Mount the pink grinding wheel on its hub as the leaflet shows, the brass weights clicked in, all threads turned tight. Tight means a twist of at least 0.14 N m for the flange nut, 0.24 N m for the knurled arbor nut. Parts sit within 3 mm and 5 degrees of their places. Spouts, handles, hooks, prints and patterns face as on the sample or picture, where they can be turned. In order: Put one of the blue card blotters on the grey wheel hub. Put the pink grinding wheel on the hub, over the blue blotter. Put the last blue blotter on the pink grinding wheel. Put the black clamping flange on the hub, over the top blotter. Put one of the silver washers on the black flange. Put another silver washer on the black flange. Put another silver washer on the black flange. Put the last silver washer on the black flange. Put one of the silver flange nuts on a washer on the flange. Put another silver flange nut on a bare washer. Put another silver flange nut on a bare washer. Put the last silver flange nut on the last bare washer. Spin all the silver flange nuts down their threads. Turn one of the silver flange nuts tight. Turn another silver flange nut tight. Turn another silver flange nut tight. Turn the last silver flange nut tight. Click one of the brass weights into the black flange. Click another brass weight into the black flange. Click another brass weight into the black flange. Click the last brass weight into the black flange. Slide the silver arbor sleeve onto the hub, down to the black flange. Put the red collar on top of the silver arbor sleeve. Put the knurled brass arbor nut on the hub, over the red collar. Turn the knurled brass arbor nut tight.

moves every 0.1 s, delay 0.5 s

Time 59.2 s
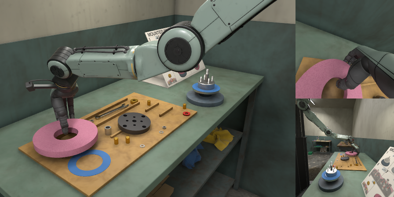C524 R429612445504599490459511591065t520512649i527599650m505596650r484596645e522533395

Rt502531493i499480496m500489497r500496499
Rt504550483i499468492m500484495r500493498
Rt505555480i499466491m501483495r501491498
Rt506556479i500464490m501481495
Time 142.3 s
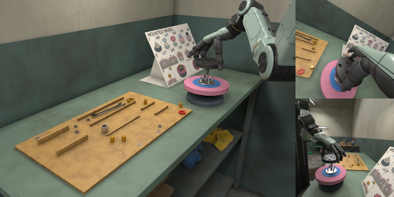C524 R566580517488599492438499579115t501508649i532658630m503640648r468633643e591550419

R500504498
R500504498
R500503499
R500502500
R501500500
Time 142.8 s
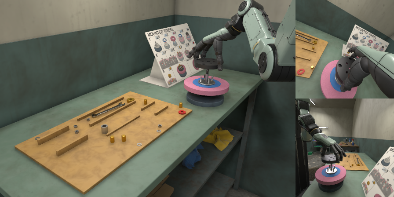C524 R566580517487599492439499579115t501508649i532658630m503640648r468633643e591550419

R501497499
hold
hold
R500498499
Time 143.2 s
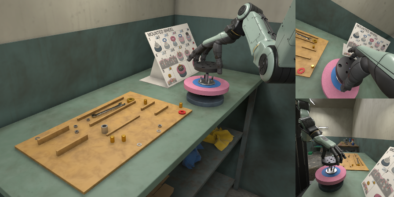C524 R566584517487599492439499579115t501508649i532658630m503640648r468633643e591550417

R500501499
R500505499
R500507500
R500508499
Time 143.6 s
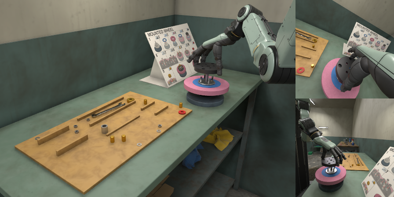C524 R566585517487599492439499579115t501508649i532658630m503640648r468633643e591551417

R501507499
R501505499
R500506499
R500507499
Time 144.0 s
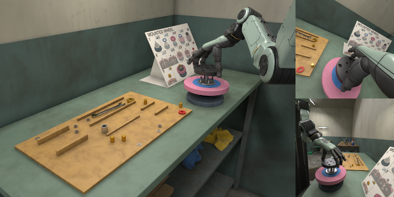C524 R566588517487599492439499579115t501508649i532658630m503640648r468633643e591551417

R501507499
R501506499
R500505499
R500503499
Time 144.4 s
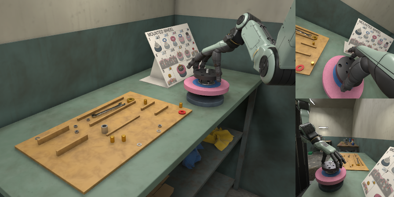C524 R566592517487599492439499579115t501508649i532658630m503640648r468633643e591551416

R500500499
R501498499
hold
hold
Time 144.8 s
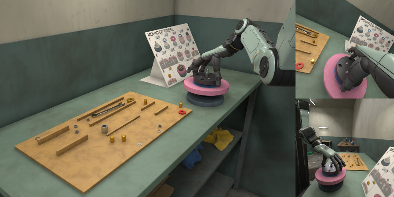C524 R566598517487599492439499579115t501508649i532658630m503640648r468633643e591552415

R500501499501500501500t509518503m501488503r502488504
Rt499500500m500500501r500500501
Rt499500500m500501500r500501500
Rt497500499i500501499m500501499r500501499
Ri500502498r500501499
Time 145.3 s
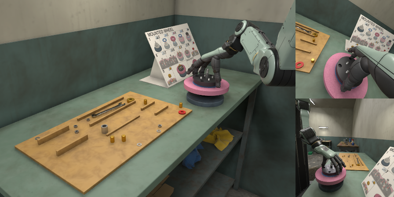C524 R566599517488599491439499579115t501508649i532658630m503640648r468633643e591552415

Rt499500500i500502498m500501499r501501499
Rt500494498i500503496m500504496r501504497
Rt509476493i497497501m501501495r507506495
Rt515468490i496490506m501495499r511501498
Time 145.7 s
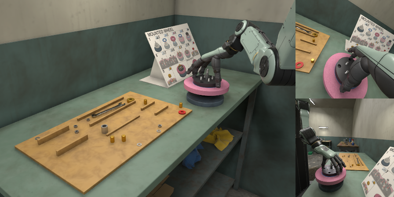C524 R566599517487599491439499579115t502506649i532658630m503642648r467635642e591551416

Rt516476493i496488507m501494500r512499499
Rt509488495i498494502m501497498r509501498
Rt504493496i499501496m501501494r504506495
Rt501491496i500506493m501505491r504507494
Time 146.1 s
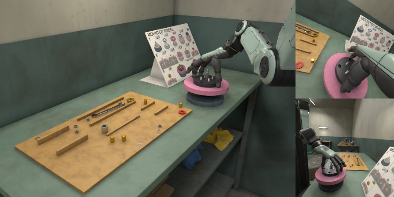C524 R566599517487599492439499579115t502503648i532661627m503644645r468638640e591552415

Ri500504496m501505492r503506495
Ri500501499m500504496r502502498
Ri500498502m500501501
Ri500497503r500499501
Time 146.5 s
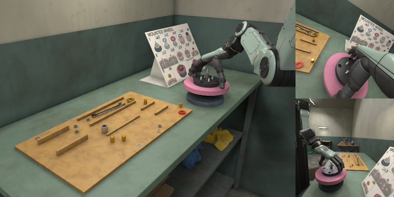C524 R566599517487599492439498579115t518474639i528649633m505641642r481641636e591552415

Ri500497503
Ri500497502m500499501
Ri500497502
Ri500497503
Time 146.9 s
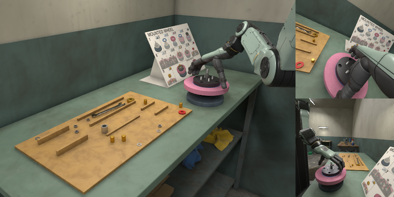C524 R566599517487599492439498579115t519466636i528654628m505647633r484647631e591552415

Ri500497503
Ri500497503
hold
hold
hold
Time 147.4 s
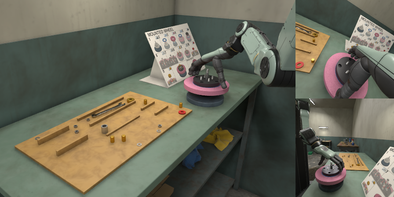C524 R566599517487599492439498579115t519466636i528649632m505646636r484646632e591552415

hold
hold
R500501501
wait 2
R500496500
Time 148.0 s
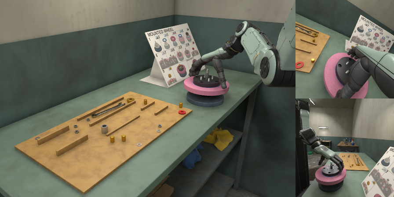C524 R566599517487599492439498579115t519466636i527646635m505646636r484646632e591552415

R500491500
R500485500
R500482500
R500484500
R500490500
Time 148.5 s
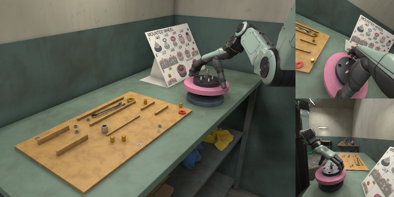C524 R566599517487599492439498579115t519466636i527646635m505646636r484646632e591552415

R500495500
hold
hold
hold
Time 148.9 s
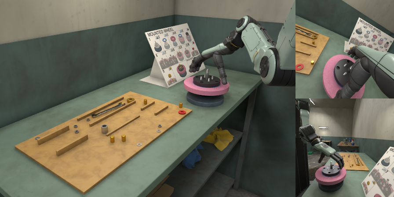C524 R566593517487599493439498579115t519466636i527646635m505646636r484646632e591551416

Ri499499501m500499501
Rt500504503i497494505m499486504r499490504
Rt501511507i494487509m500436495r499453506
Rt501517510i494483511m502418471r501412478
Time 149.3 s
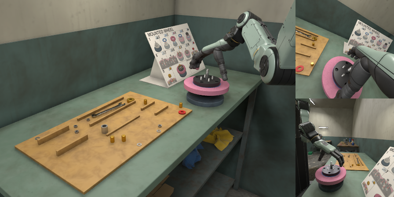C524 R566591517487599492439498579115t519466636i527646635m505646636r484646632e591551416

Rt500517508i495485508m503431455r503418452
Rt501511505r503454445
Rt500505502m502480470r502485462
Rm500496488r501498490
R502500499500501500500m500498493r500500496
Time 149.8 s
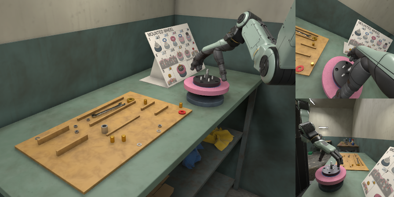C524 R566591517487599492439498579115t519473641i523637642m505603638r483615639e591551416

R498501500t500502501i500498501m500499497r500500499
R493500496500499500500t500505502i500494501r500500498
R490499489500498500500t500508501i500491500
R484502478501497499500t500510501i500490500
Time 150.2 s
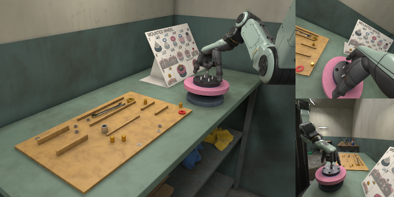C524 R566591517487599492439498579082t520486647i519622649m507554594r486549581e591551416

R476507469502495498500t500510500i500490500
R468512462502494498500t500511500i500490500
R466514460502493498500t500510500i500489496
R466516459501493499500t500509499i500490490
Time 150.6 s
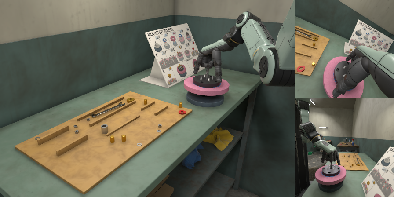C524 R564591515487599492438498579075t520490648i520617650m507553589r486549580e591552415

R467516459501493499500t500510494i502490485
R467516459502493499500t500511487i502491485
R466516459502493499500t501510483i502491490
R466516459502494499500t502508486i502491496
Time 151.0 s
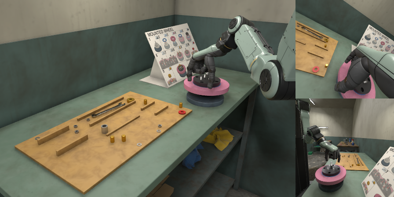C524 R553594501491599494432498574055t520504649i520604650m507553589r487548580e587556404

R466517459502494499500t501508492i501491499
R467517460502493499500t501509497i501495500
R468517460502493499500t500509499i500497500
R470517462502494500500
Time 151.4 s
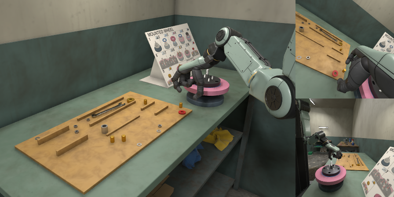C524 R538602483494600496425498566034t520518640i522589633m507553589r487548580e585561388

R474517467501495500500t500498499
R482515478501496500500t501499499i501496499m501500498r500500498
R490511489i500499500m501500500r500499500
R497506496t500503500m500500501r500500501
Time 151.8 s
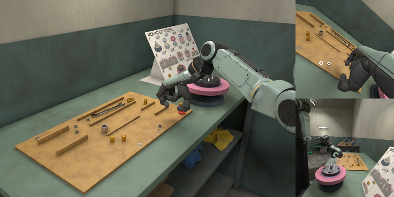C524 R525608467497600499419498559020t522527629i523581631m507553589r487548580e587562375

Rt500501500i500500499m500500501r500500501
R500500500t500503500i501497499m500500497r500501497
R500500500500499500500t500502500i500501500m500500501r500501500
Rm500500501r500500501
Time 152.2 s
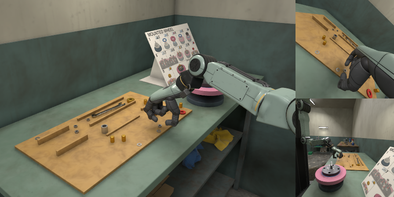C524 R513616452498600502415497552016t522530628i524578630m508553588r487548579e590562368

hold
hold
R499502499
R498505497
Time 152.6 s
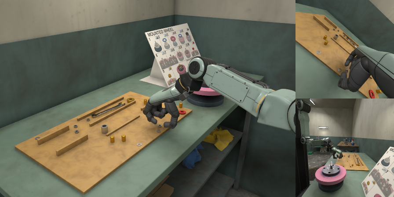C524 R513617452498600502415497552012t522533628i524577630m508553588r487549578e590562368

R498509496
R498511496
R498509498
R499506499
hold
